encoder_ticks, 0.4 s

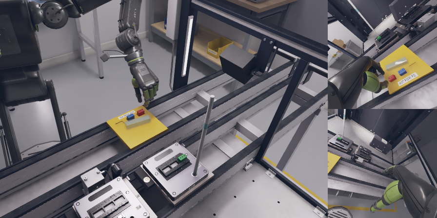R joints 144 8 -93 99 -74 87 -90, 355 65 435, 0 0 -100, 100 0 0, 96, tips 15 -12 123, 21 106 124, 4 106 125, -13 107 122, -28 104 102. L joints 22 112 -41 127 54 -37 67, 384 450 159, 7 1 -100, -96 -27 -7, 10, tips 15 -29 125, 15 -64 126, 6 -43 74, -10 -40 66, -21 -39 59. Torso joints 418. Base. Camera 1071 199 763, -68 33 -66, 39 92 6
3683,2144,993,3174,1210,3041,1022,96,15,-12,123,21,106,124,4,106,125,-13,107,122,-28,104,102,2294,3320,1579,3488,2668,1621,2813,10,15,-29,125,15,-64,126,6,-43,74,-10,-40,66,-21,-39,59,418,0,0,2048

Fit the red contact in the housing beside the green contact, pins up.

3683,2144,993,3174,1210,3041,1022,96,15,-12,123,21,106,124,4,106,125,-13,107,122,-28,104,102,2292,3306,1581,3488,2655,1611,2819,10,15,-29,125,15,-64,126,6,-43,74,-10,-40,66,-22,-39,59,418,0,0,2048
